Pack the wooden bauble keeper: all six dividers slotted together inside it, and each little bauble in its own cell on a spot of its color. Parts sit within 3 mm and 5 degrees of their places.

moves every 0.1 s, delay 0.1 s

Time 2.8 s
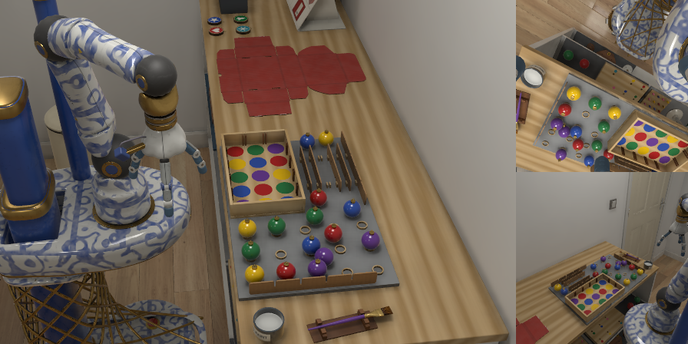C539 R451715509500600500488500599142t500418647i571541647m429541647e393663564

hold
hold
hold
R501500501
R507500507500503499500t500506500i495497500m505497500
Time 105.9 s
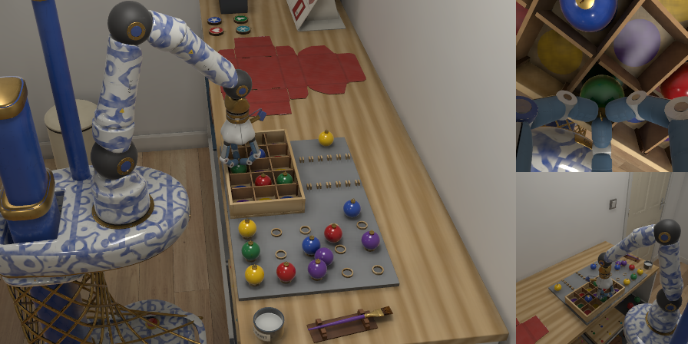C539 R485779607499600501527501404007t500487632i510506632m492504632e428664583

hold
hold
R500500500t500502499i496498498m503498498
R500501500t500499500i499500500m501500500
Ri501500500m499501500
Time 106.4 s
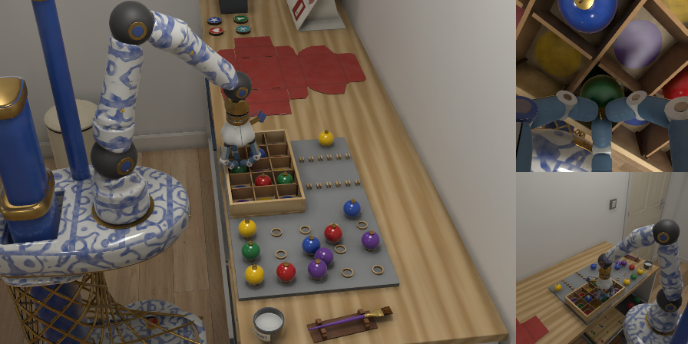C539 R485780607500600501527501404007t500487632i510506632m492504632e429664584

Rt500498500i502501500m498501500
Rt500498500m498501500
Rt500497500i503502500m496502500
Rt500495500i505503500m492505500
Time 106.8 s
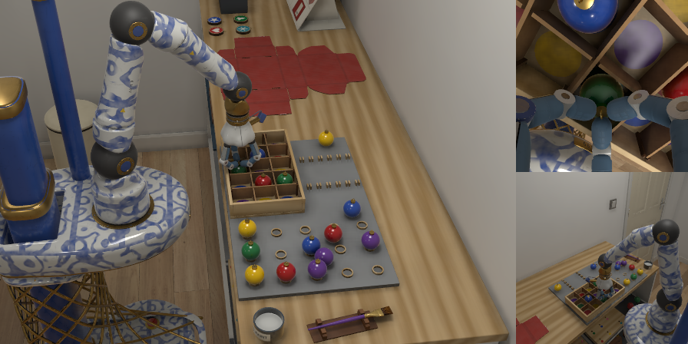C539 R485781607500600501527501404011t500485633i512507633m491505632e429664584

hold
hold
hold
R500492498t500497500i503502500m497502500
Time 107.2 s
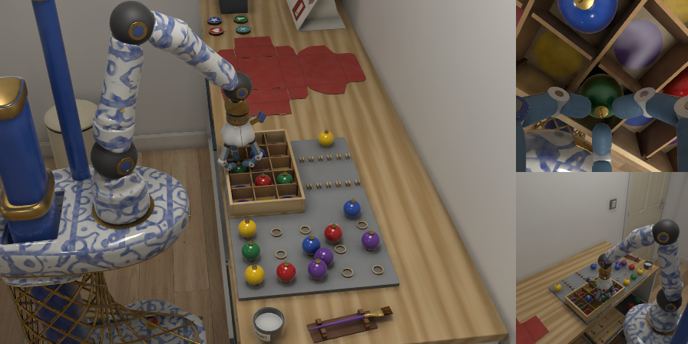C539 R485781607500600501527501404023t500480633i516510633m483510632e429664584

R501484493t500493500i507504500m494504500
R503483479i506503500
R505486464
R506491454
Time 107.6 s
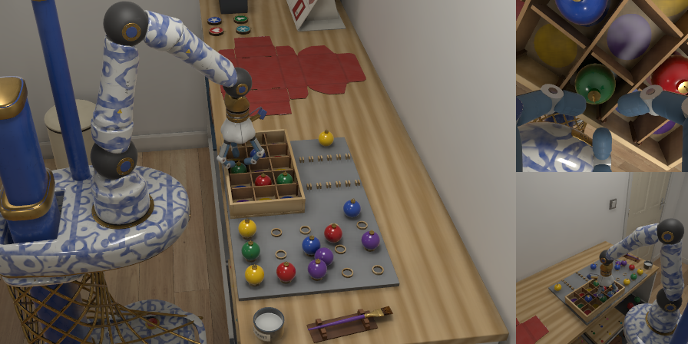C539 R485776605500600501527501404032t500476633i520512633m480512632e426663580

R507495449
R507498448499500500500
R507499447
R507500448
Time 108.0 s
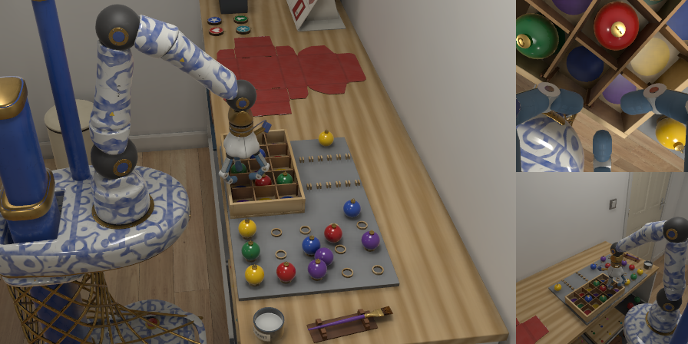C539 R488773582500600501527501404038t500473633i523513633m477514632e423662574

R507501449
R506501453
R505502459498500499500
R505503469
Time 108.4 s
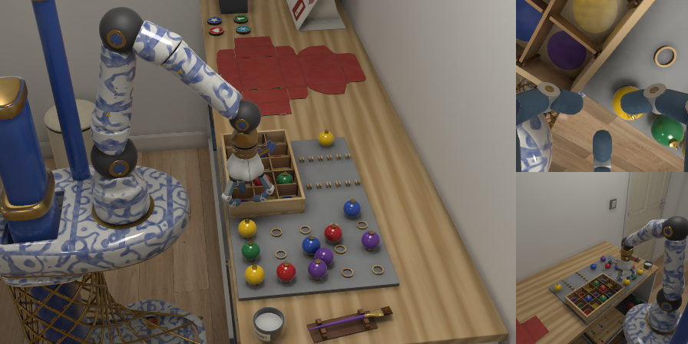C539 R490773561500600501527501404038t500473633i523513633m477514632e426663572

R503503480
R501502490
hold
hold
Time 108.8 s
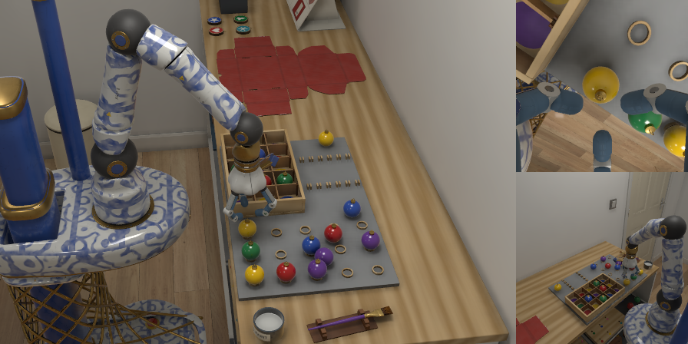C539 R491774551500600500527500404038t500473633i523513633m477514632e429663572

hold
R500506501t500506500i496498500m504497500
R499511502
R499513501i496498500
